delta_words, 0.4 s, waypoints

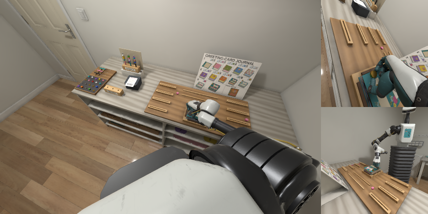R 208 650 405, 1 100 0, -33 0 94, 14, tips 18 27 106, 18 67 107, 7 44 72, -10 40 64, -21 39 57. Base. Head -25 55. Camera 733, 0 82 57, 100 0 0

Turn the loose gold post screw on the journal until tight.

R left 2 up 1 away 2 ccw 34 open 1t500499500i500500501m500500501r500500502l500500502 B500500500 E501498
